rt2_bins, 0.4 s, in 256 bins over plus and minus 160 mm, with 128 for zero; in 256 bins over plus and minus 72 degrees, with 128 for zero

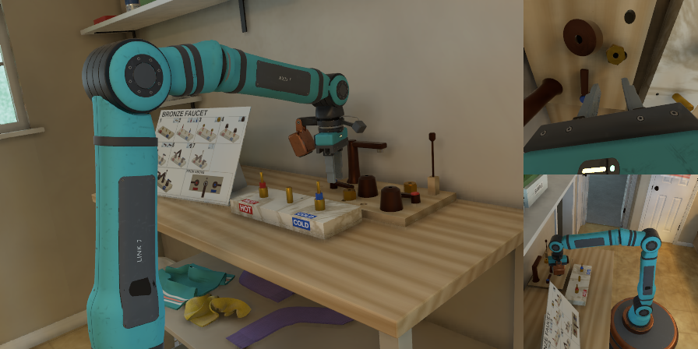R 695 96 76, 0 0 -100, -91 -41 0, 39. Base. Camera -113 -763 382, 54 81 -23, 81 -58 -11

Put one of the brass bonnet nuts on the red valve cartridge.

0 129 103 121 128 128 129 165 128 128 128
